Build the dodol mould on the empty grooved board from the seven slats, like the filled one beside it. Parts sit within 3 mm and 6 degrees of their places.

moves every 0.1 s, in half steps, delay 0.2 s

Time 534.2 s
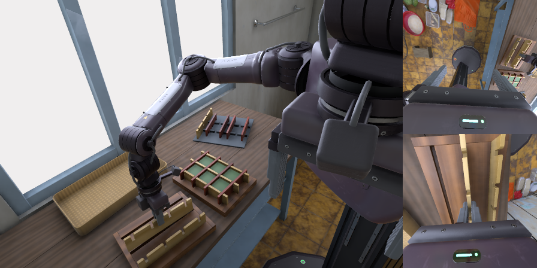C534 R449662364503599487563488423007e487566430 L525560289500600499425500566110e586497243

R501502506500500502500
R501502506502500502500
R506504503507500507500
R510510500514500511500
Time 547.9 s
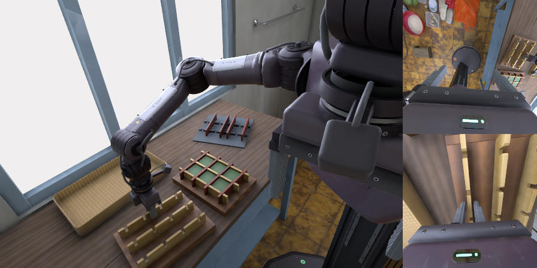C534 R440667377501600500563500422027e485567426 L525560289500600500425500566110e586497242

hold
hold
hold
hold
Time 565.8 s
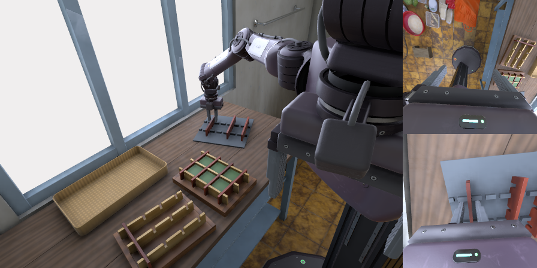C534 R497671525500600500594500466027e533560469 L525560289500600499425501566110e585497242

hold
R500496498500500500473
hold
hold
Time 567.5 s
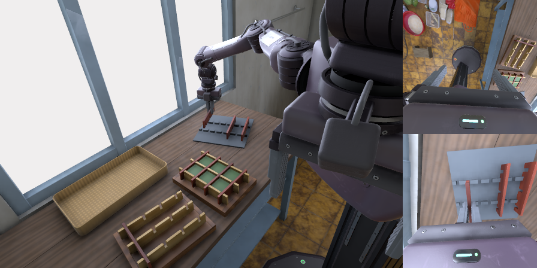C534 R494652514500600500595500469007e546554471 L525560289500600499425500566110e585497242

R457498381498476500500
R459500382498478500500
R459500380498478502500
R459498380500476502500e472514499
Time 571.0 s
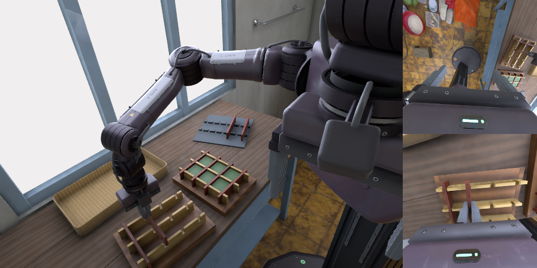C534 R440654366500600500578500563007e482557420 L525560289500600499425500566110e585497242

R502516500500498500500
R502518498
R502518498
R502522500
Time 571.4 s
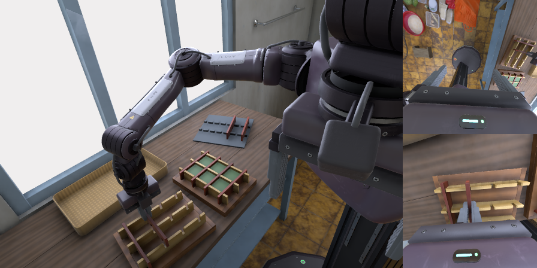C534 R440657366500600500577500563007e482558420 L525560289500600499425500566110e585497242

R502526500
R502528500
R502526500
R504524501
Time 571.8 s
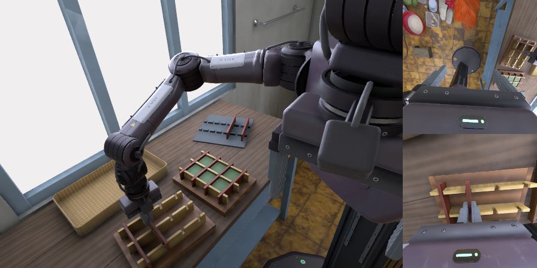C534 R440662366500600500577500563007e481561418 L525560289500600499425500566110e585497242

R502518500
R502508500
hold
hold
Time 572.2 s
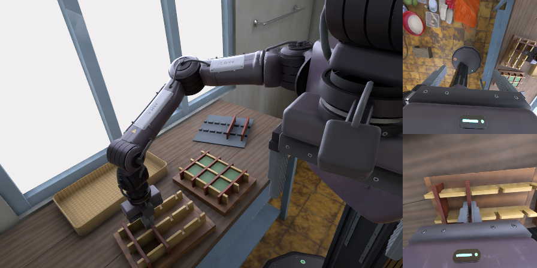C534 R440667366500600500577500563007e481564417 L525560289500600499425500566110e585497242

R502502500500500500520
R502500500
hold
hold
hold
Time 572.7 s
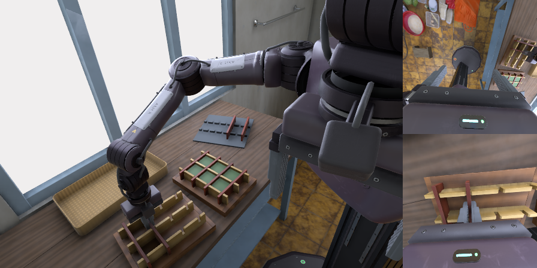C534 R439667366500600500577500563018e481564417 L525560289500600500425500566110e585497242

hold
hold
hold
R502478500
R505456505
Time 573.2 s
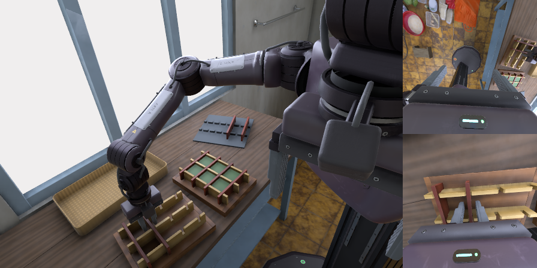C534 R440667366500600500577500563027e481564417 L525560289500600499425500566110e585497242

R518444527500502500500
R533444556500504500500
R547462583500512500500
R556484601500520500500e549486591
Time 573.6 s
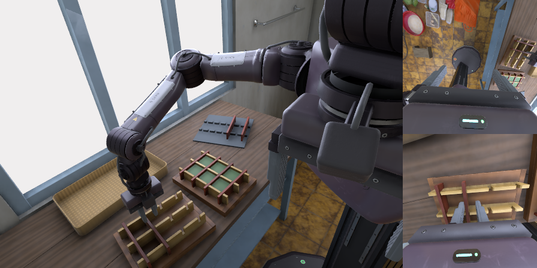C534 R442658370500600500578500563027e483560422 L525560289500600500425500566110e585497242

R561496608500522500500
R563500606500522500500
R563500606500522498500
R561498606500522498500
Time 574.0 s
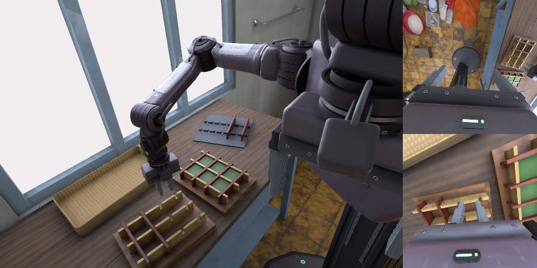C534 R454654392499600500586501551027e495557443 L525560289500600499425500566110e585497242

R561498606500522500500
R563500606500522500500
R563500608502522498500
R561498606502522498500
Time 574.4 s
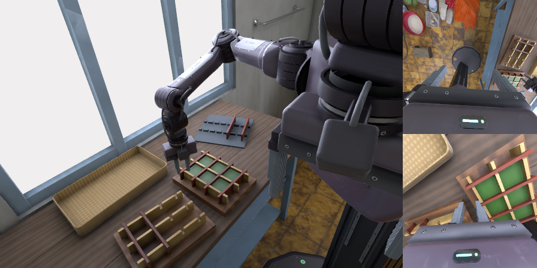C534 R469654419499600499594501533027e521557464 L525560289500600500425500566110e585497242

R561498606500522500500e609508526
R561498606500524500500e608510520
R562498604500524500500e600504511
R561498606500522500500e587498502
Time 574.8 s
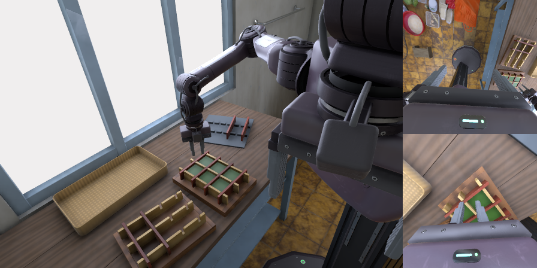C534 R481654440500600500598500519027e539558470 L525560289500600500425500566110e585497242

R561498606500522500500
R561498606502522500500e566482495
R561498606502522500500
R561498606502522500500
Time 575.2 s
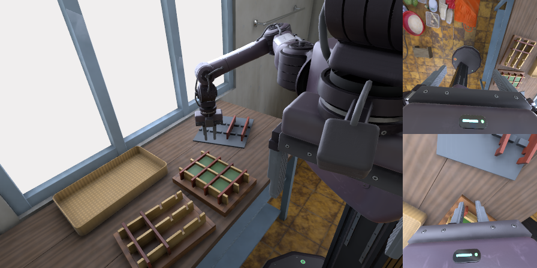C534 R494654464500600499600500501027e560558471 L525560289500600499425501566110e585497242

R561498606500522500500
R561500606500522500500
R561502606502522500500e517500495
R562502604502522500500e509504497
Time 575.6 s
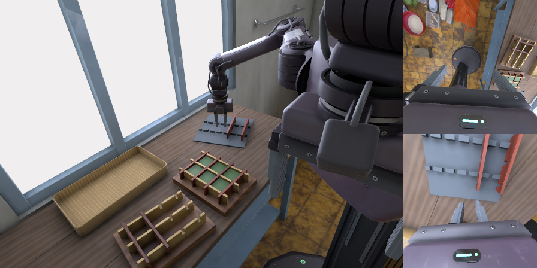C534 R507654488500600500599500484027e571554469 L525560289500600499425500566110e585497242

R555506592500520500500e495504503
R544512576500516500500e483504505
R528516549
R516516525
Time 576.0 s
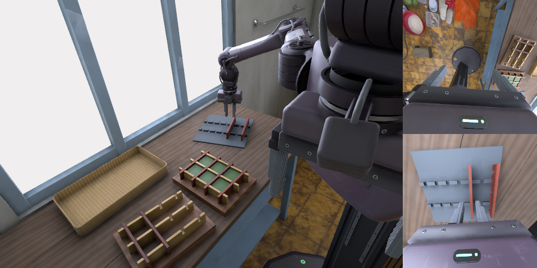C534 R520656510500600499595500468027e573554469 L525560289500600499425500566110e585497242

R509508510
R504500501502502500500
hold
R502498498500500500500
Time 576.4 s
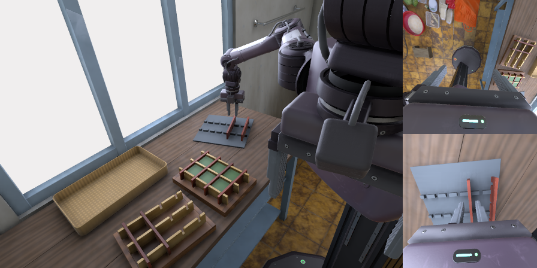C534 R523659516500600500594500466027e570555469 L525560289500600499425501566110e585497242

hold
hold
hold
hold
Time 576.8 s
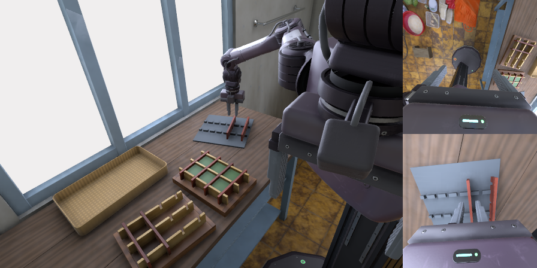C534 R523659516500600500594500466027e570555469 L525560289500600499425500566110e585497242

R503498496
R503498496
R503498496
hold
hold
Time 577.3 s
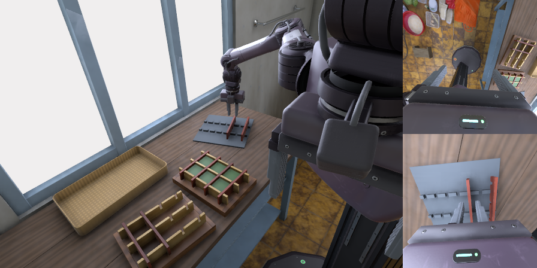C534 R523659515500600500594500466027e570555469 L525560289500600499425500566110e585497242

R502518500
R500540500
R498548500
R500544500
R502530498
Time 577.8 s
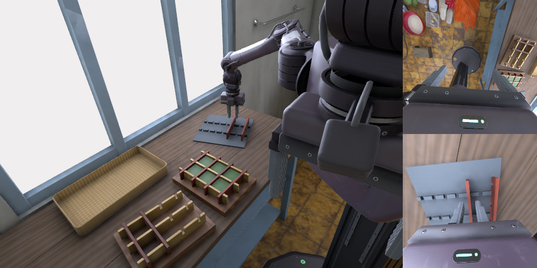C534 R523665515500600500594500466027e567558470 L525560289500600499425500566110e585497242

R502516498
hold
hold
R502498498500500500473
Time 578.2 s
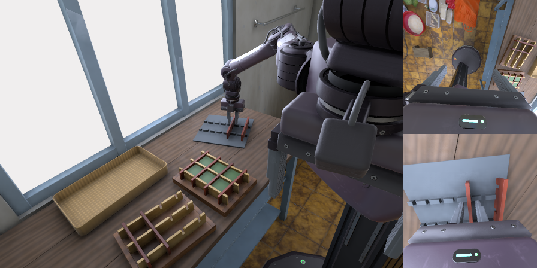C534 R523671516500600500594500466027e565560470 L525560289500600499425500566110e585497242

hold
hold
hold
hold
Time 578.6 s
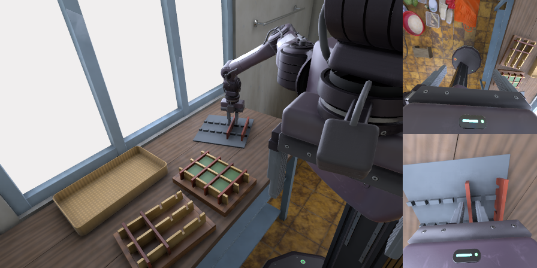C534 R523671515500600500594500466021e565560470 L525560289500600499425500566110e585497242

hold
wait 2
R502476498
R501452496e518486499
R498426488e529476495
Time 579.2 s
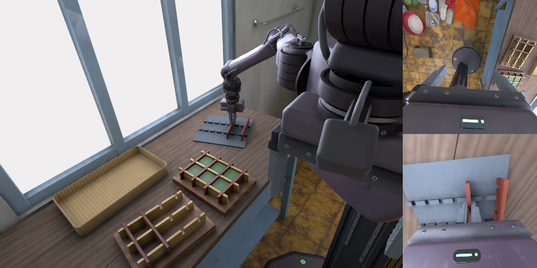C534 R523671515500600500594500466007e566559470 L525560289500600499425501566110e585497242

R489412472500498500500e532472491
R472428436500492500500
R453458405500486500500
R445482391500480500500
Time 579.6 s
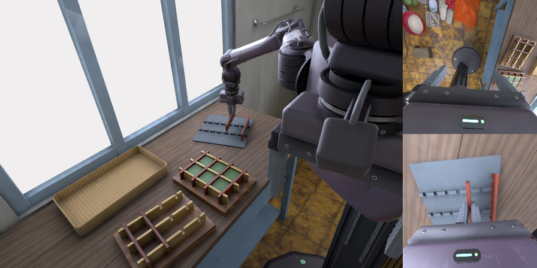C534 R521657513500600500594500466007e572555469 L525560289500600499425501566110e585497242

R444494389498476500500e485484504
R444498387498476500500
R444500385498474500500
R446498385500474500500
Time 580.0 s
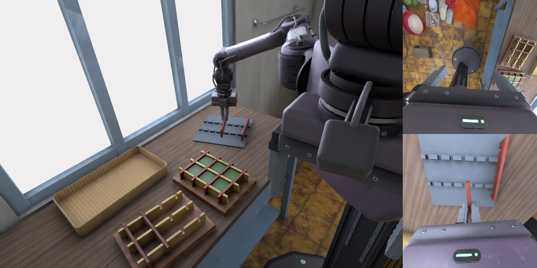C534 R510651490500600501598500480007e573551468 L525560289500600499425501566110e585497242

R446498387500476500500
R444498387498476502500e439518510
R444500387498474502500e428520506
R444498389500474500500e412518503
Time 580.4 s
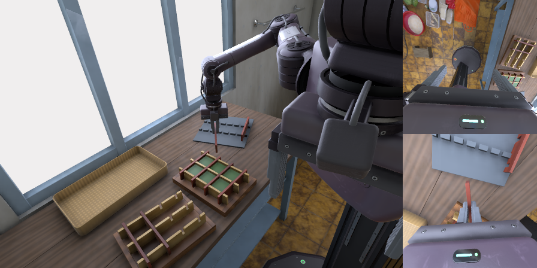C534 R497651465500600501600500500007e564552471 L525560289500600499425501566110e585497242

R448498388500474500500
R444496387500474500500
R446498387500474500500
R446498387498476500500
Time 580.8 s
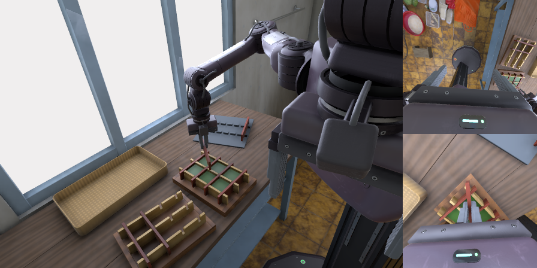C534 R484651440500600500598500520007e545556471 L525560289500600499425501566110e585497242

R446498387498476500500
R446498387500474502500
R446498387500474502500e393502435
R446498387500474500500
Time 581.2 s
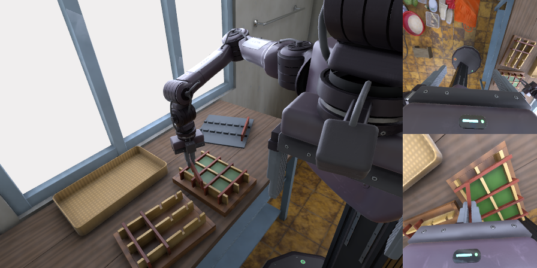C534 R472651415501600500592499538007e520559464 L525560289500600499425500566110e585497242

R446500389500476500500
R452504399500478502500
R460506414500480502500
R473508443
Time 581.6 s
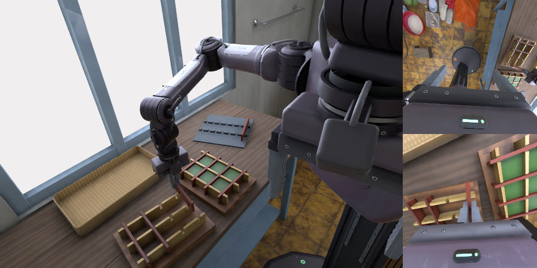C534 R459652390501600500583499556007e498560447 L525560289500600499425500566110e585497242

R487508469
R496504487
hold
R502500500
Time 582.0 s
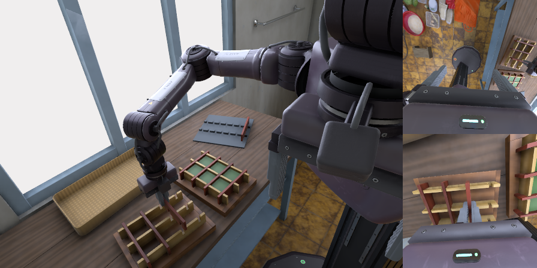C534 R452654376500600501578500563007e489561435 L525560289500600500425500566110e585497242

hold
hold
hold
R502498502
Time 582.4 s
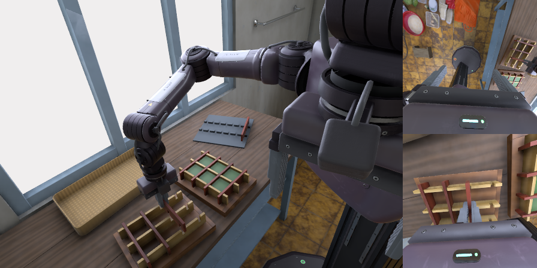C534 R452654376500600500578500563007e489562435 L525560289500600499425500566110e585497242

hold
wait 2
R502506500
R502514500
R504518501
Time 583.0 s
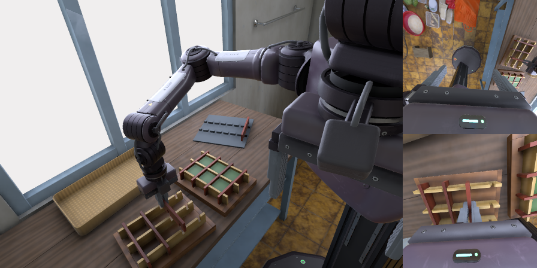C534 R452654376500600500578500563007e489562435 L525560289500600499425500566110e585497242

R502520500
R502522498
R502526498
R502528500
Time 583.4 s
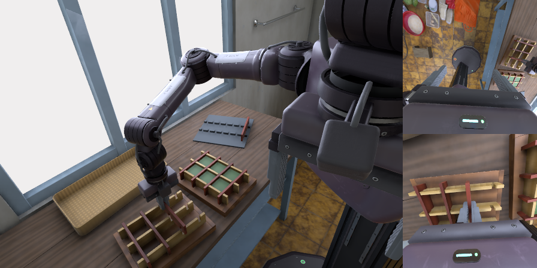C534 R452658376500600500578500563007e489563434 L525560289500600499425500566110e585497242

R502526500
R504524501
R502518500
R502508500
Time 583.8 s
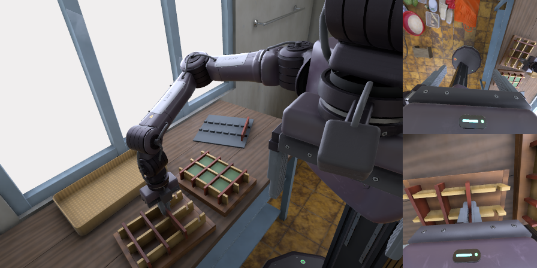C534 R452665376500600500578500563007e488566433 L525560289500600499425500566110e585497242

hold
hold
R502500500500498500520
hold
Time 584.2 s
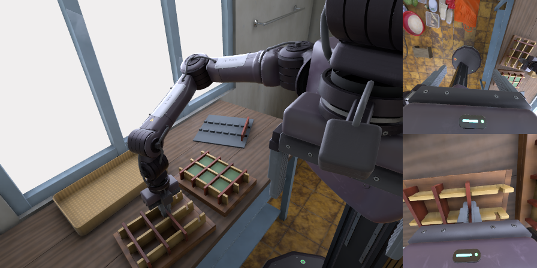C534 R452667376500600500578500563007e488567433 L525560289500600499425500566110e585497242

hold
hold
hold
hold
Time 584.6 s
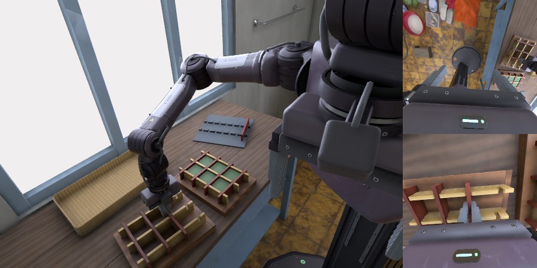C534 R452667376500600500578500563010e488567433 L525560289500600500425500566110e585497242

hold
hold
hold
R502476500
R505454505
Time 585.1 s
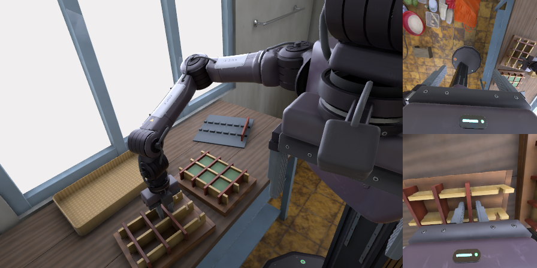C534 R452667376500600500577500563027e488567433 L525560289500600499425500566110e585497242

R515444529500502500500
R529446560500506500500e533472554
R542464588500514500500e553476572
R551484606500520500500
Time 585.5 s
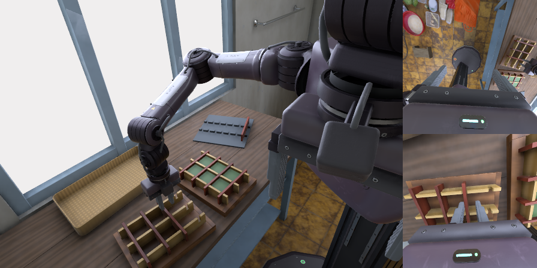C534 R454658381500600500578500562027e490564437 L525560289500600500425500566110e585497242

R554496613500524500500
R556500613500524500500
R559500609500524498500
R559498609500524498500
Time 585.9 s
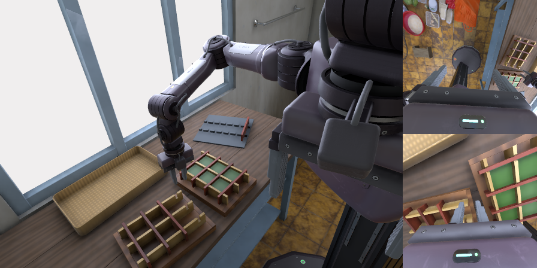C534 R465654404499600500587501549027e507560455 L525560289500600499425500566110e585497242

R561498608500524500500
R563498606502524500500
R565498606502524500500
R568498605500524500500e603490515
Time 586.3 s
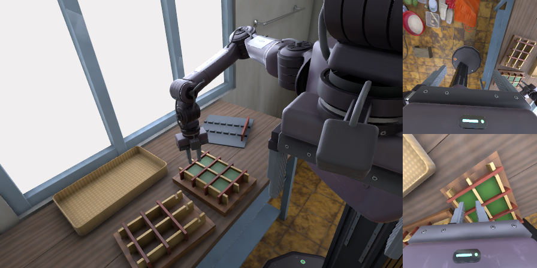C534 R480654432500600500595500530027e536557469 L525560289500600499425500566110e585497242

R570498603500524500500e601492505
R572500601500524500500e596488498
R574500600500524500500e589488491
R575498598500524500500
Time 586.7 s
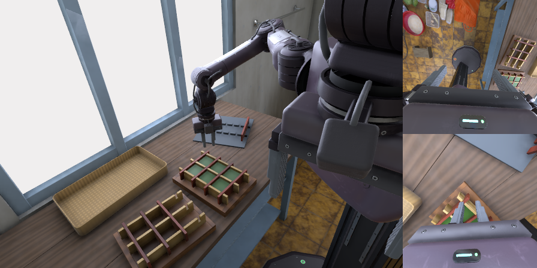C534 R495654456500600500599500512027e560554471 L525560289500600499425500566110e585497242

R579496596502524500500
R581498595502524500500e562486482
R584500593500524500500e552492482
R582500593500524500500e543488483
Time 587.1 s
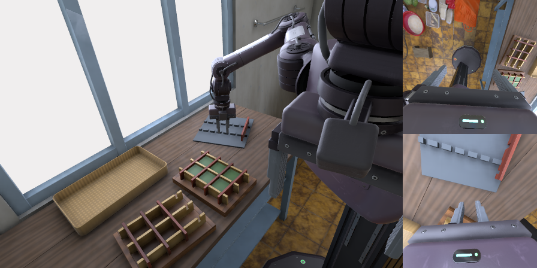C534 R512654477500600500600500493027e576550467 L525560289500600499425501566110e585497243

R584500593500524500500e533494485
R582502591500524500500e524498490
R574508581502522500500e513502494
R562512567502518500500e500504500
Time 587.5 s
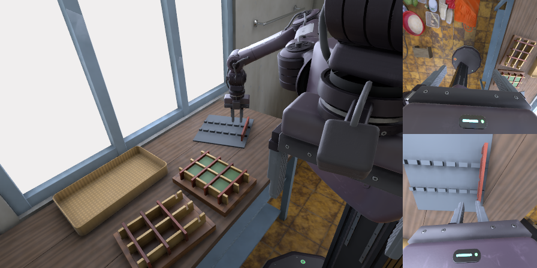C534 R528655496500600499597500477027e583549465 L525560289500600499425500566110e585497242

R541514543e498508502
R520516524
R509510508
hold
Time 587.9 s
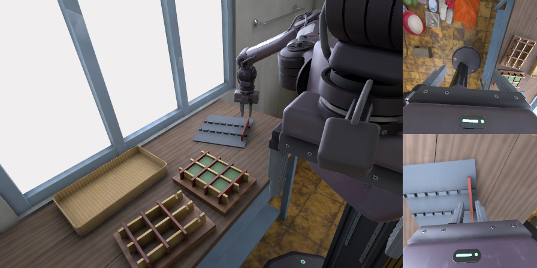C534 R539658509499600500594500467027e585550464 L525560289500600499425500566110e585497242

hold
R500498498500502500500
hold
R500510498
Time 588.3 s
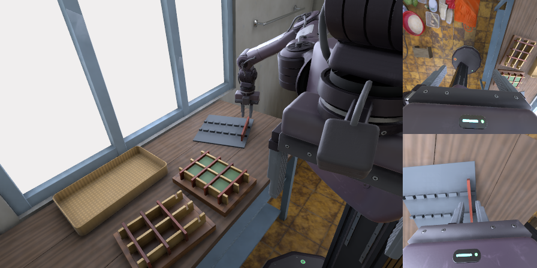C534 R540659510500600500594500467027e584550464 L525560289500600499425500566110e585497242

R502530498
R500542498
R500546498
R502538498
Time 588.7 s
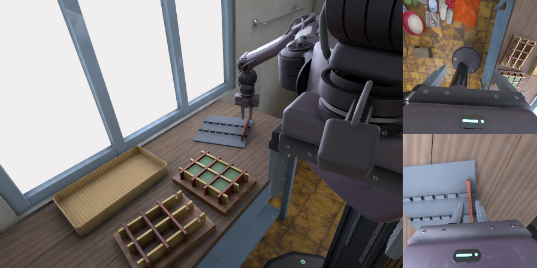C534 R540664510500600500594500466027e583552465 L525560289500600499425500566110e585497242

R502524498
R502510498
R500502498
hold
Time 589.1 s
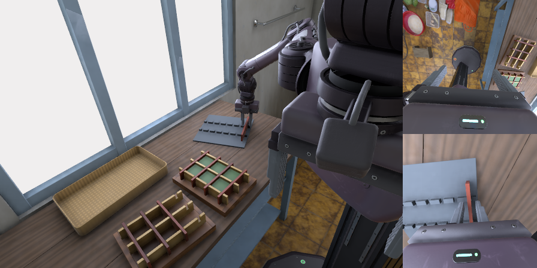C534 R539671509500600500594500466027e581556466 L525560289500600499425500566110e585497242

hold
R502498498500500500473
hold
hold
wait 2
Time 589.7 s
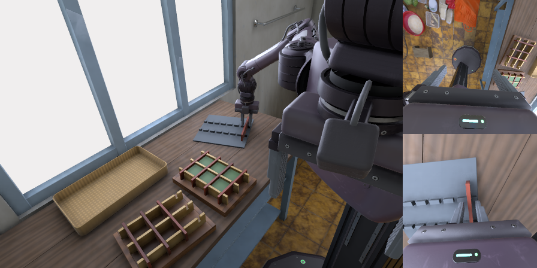C534 R539671509500600500594500466021e580556466 L525560289500600499425500566110e585497242

hold
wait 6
R500476498
R501450496
R494424487e524468488
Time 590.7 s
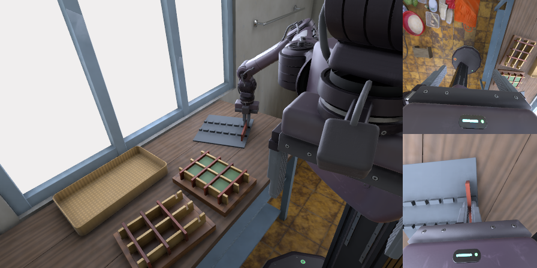C534 R539671509500600500594500466007e581555466 L525560289500600499425500566110e585497242

R480412472500498500500e522466488
R453430443500492500500e512472492
R429460417500484500500e494486501
R416484407500476500500e480500509
